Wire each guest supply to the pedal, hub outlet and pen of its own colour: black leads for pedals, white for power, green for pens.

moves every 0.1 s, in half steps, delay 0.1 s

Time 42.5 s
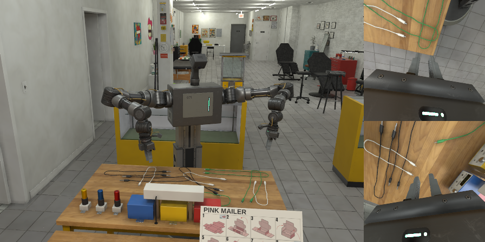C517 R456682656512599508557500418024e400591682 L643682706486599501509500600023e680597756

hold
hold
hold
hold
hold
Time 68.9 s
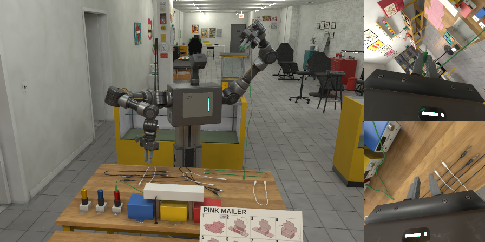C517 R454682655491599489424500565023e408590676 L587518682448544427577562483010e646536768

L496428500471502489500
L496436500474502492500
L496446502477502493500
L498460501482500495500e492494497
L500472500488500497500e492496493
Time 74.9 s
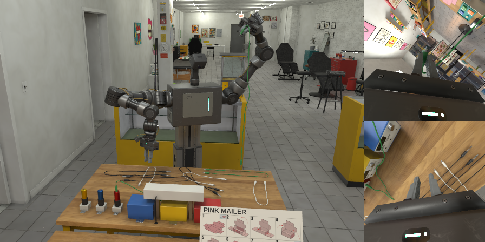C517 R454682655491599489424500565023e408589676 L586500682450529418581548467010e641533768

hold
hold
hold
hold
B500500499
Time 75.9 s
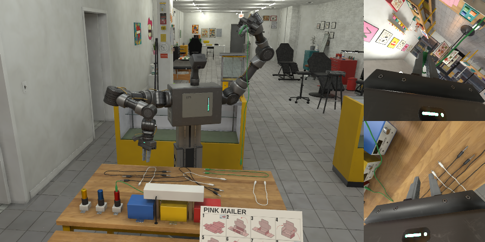C517 R448682659490599490428500569023e401589684 L581500679446528421579548463010e640533760

R496500502 L495500498 B500500450
B500500442
R498500501 B500500436
L498498501 B500500430
B500500426
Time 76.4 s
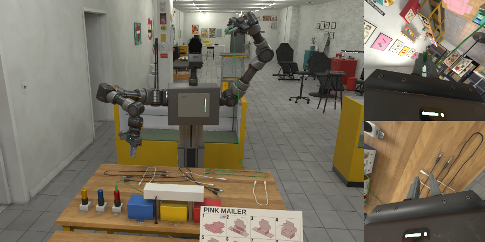C517 R423682678488599492443500582023e381590714 L558500668430529434570548447010e632532734

B500500423
R499500503 B500500420
B500500417
L499500503 B500500418
B500500419
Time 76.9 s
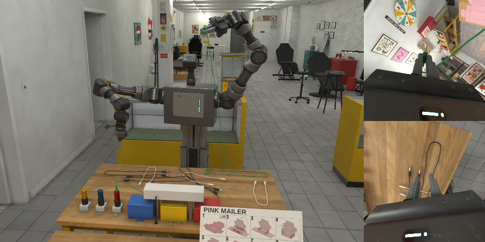C517 R397682712487599496470500596023e367590759 L522500663414529458551548429010e612532704

B500500422
B500500423
B500500428
B500500433
B500500439
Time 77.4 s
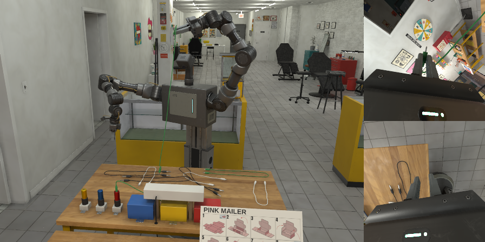C517 R382683751486599500499500600023e367590803 L488500668406529484529548417010e587532682

B500500446
R501500497 L504500498 B500500454
B500500463
L505500498 B500500470
B500500480
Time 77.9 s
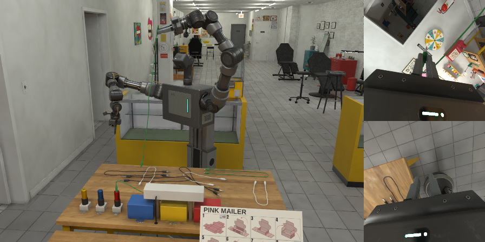C517 R378683776486599502517500599023e373590828 L468500676404529501514548413010e570532673

B500500490
R501498497 L504498498
hold
hold
hold
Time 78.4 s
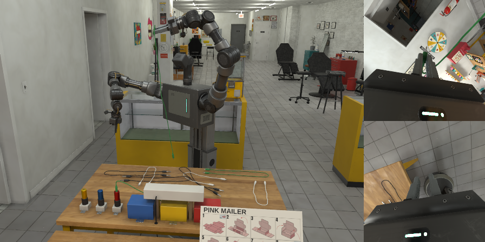C517 R378682780486599503519500598023e373590830 L466499678404529504511548413010e568532672

hold
hold
hold
hold
hold
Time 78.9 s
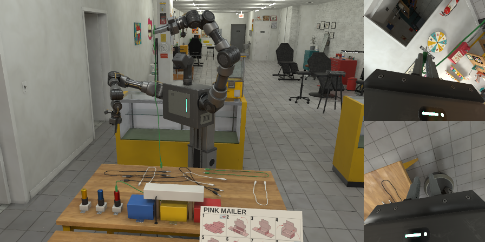C517 R378682780486599503519500598023e373590830 L466499678404529503511548413010e568532672

hold
hold
hold
hold
hold
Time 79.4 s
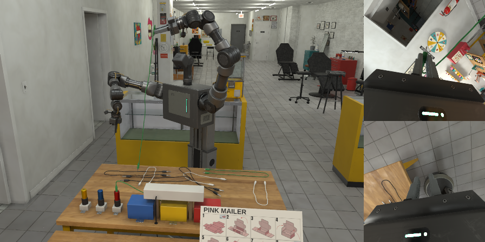C517 R378682779486599503519500598023e373590830 L466499678404529503511548413010e568532672

hold
hold
hold
hold
hold
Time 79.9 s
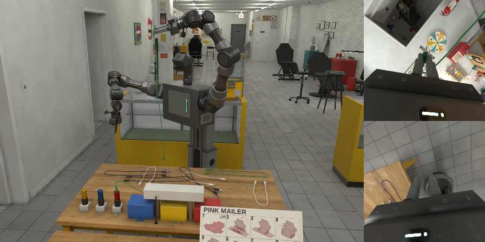C517 R378682779486599503519500598023e373590830 L466499677404529503511548413010e568532672

L503504497497500499500
L506508493495500498500
L512516488492500497500
L518522481490498493500
L522528475488498492500
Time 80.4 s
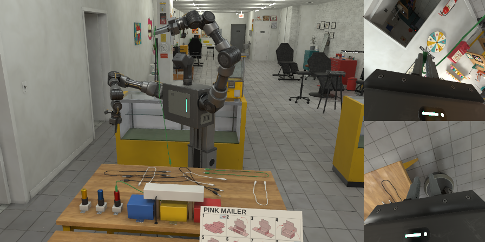C517 R378682780486599503519500598023e373590830 L467502676405530502512544411010e570533671

L524532471487498491500
L525534469486498489500
L525536469485498487500
L524536470484498490500
L525534469484498490500
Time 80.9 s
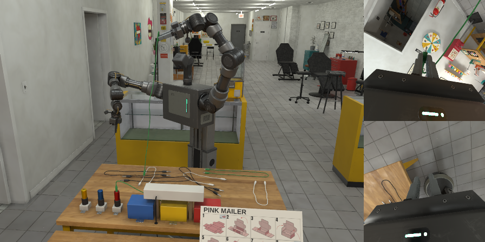C517 R378682779486599503519500598023e373590830 L473509669407538497516533407010e574535671

L525534469486498489500
L526534471486498489500
L525536469484498490500
L525534469484500490500
L525534469486500489500
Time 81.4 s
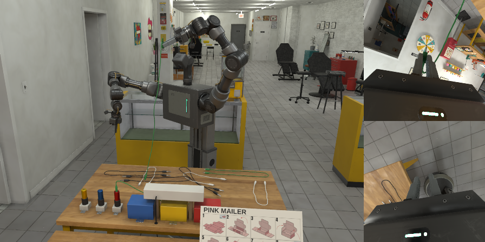C517 R378682779486599503519500598023e373590830 L479518661411545490520519404010e579537669

L525534469486500489500
L525536469486500489500
L524536470484500490500
L516540467483500488500
L503546463481500487500
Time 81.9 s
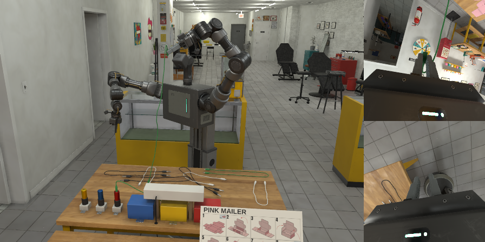C517 R378682779486599503519500598023e373590830 L485527653415551484521505402010e583540668

L486556460478500486500e500508489
L470566454476502485500e491510484
L455576450472504482500e479510479
L443582447472504482500e467510475
L438586445469504481500
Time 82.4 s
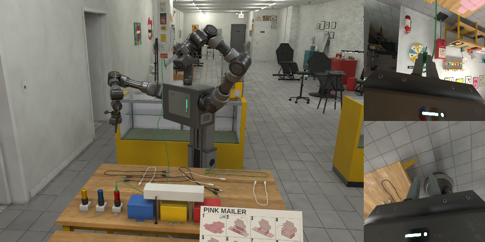C517 R378682780486599503519500598023e373590830 L479544641423558473518480404010e580542663

L438588445469504481500
L438586447469506481500
L440584446470506483500
L440586446469506481500
L440586446469506481500
